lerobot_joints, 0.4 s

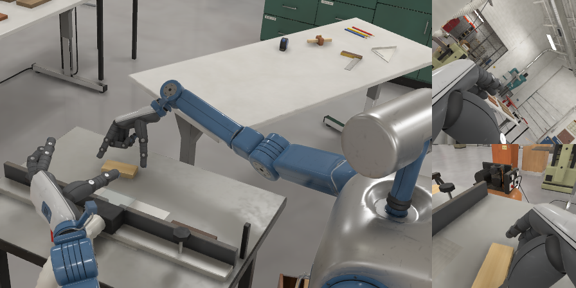R joints 56 37 -13 41 77 -77 -18, 912 -524 956, -7 58 -81, 99 14 1, 90, tips 21 -10 177, 21 142 178, 9 62 106, -14 57 94, -30 55 85. L joints 36 25 -23 116 -119 34 -108, 744 -10 1299, 5 -100 4, -97 -6 -22, 136, tips 21 15 175, 30 -148 177, 6 -149 178, -18 -150 173, -40 -147 146. Torso joints 398. Camera 116 974 2075, 26 -81 -52, -93 -35 9
{"right_j1.pos": 56.2, "right_j2.pos": 37.2, "right_j3.pos": -12.8, "right_j4.pos": 40.9, "right_j5.pos": 76.8, "right_j6.pos": -77.0, "right_j7.pos": -18.1, "right_grip.pos": 66, "right_thumb_x.pos": 21.4, "right_thumb_y.pos": -9.6, "right_thumb_z.pos": 176.6, "right_index_x.pos": 21.5, "right_index_y.pos": 142.5, "right_index_z.pos": 178.2, "right_middle_x.pos": 8.6, "right_middle_y.pos": 61.8, "right_middle_z.pos": 105.5, "right_ring_x.pos": -13.9, "right_ring_y.pos": 57.2, "right_ring_z.pos": 94.1, "right_little_x.pos": -30.1, "right_little_y.pos": 55.1, "right_little_z.pos": 84.7, "left_j1.pos": 35.9, "left_j2.pos": 24.6, "left_j3.pos": -23.0, "left_j4.pos": 115.5, "left_j5.pos": -119.4, "left_j6.pos": 34.1, "left_j7.pos": -108.1, "left_grip.pos": 100, "left_thumb_x.pos": 21.3, "left_thumb_y.pos": 15.4, "left_thumb_z.pos": 175.3, "left_index_x.pos": 29.9, "left_index_y.pos": -148.4, "left_index_z.pos": 177.0, "left_middle_x.pos": 5.6, "left_middle_y.pos": -149.0, "left_middle_z.pos": 177.9, "left_ring_x.pos": -17.8, "left_ring_y.pos": -149.9, "left_ring_z.pos": 172.6, "left_little_x.pos": -39.9, "left_little_y.pos": -147.0, "left_little_z.pos": 145.9, "t1.pos": 398.3}

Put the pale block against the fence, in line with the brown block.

{"right_j1.pos": 53.4, "right_j2.pos": 36.7, "right_j3.pos": -12.3, "right_j4.pos": 42.7, "right_j5.pos": 76.8, "right_j6.pos": -75.3, "right_j7.pos": -17.5, "right_grip.pos": 66, "right_thumb_x.pos": 21.3, "right_thumb_y.pos": -9.4, "right_thumb_z.pos": 176.7, "right_index_x.pos": 21.5, "right_index_y.pos": 142.0, "right_index_z.pos": 178.3, "right_middle_x.pos": 8.5, "right_middle_y.pos": 61.6, "right_middle_z.pos": 105.3, "right_ring_x.pos": -13.9, "right_ring_y.pos": 57.5, "right_ring_z.pos": 93.9, "right_little_x.pos": -29.8, "right_little_y.pos": 55.1, "right_little_z.pos": 84.6, "left_j1.pos": 35.9, "left_j2.pos": 24.6, "left_j3.pos": -23.0, "left_j4.pos": 115.6, "left_j5.pos": -119.4, "left_j6.pos": 34.1, "left_j7.pos": -108.1, "left_grip.pos": 100, "left_thumb_x.pos": 21.3, "left_thumb_y.pos": 15.4, "left_thumb_z.pos": 175.3, "left_index_x.pos": 29.9, "left_index_y.pos": -148.4, "left_index_z.pos": 177.0, "left_middle_x.pos": 5.6, "left_middle_y.pos": -149.0, "left_middle_z.pos": 177.9, "left_ring_x.pos": -17.8, "left_ring_y.pos": -149.9, "left_ring_z.pos": 172.6, "left_little_x.pos": -39.9, "left_little_y.pos": -147.0, "left_little_z.pos": 145.9, "t1.pos": 398.3}
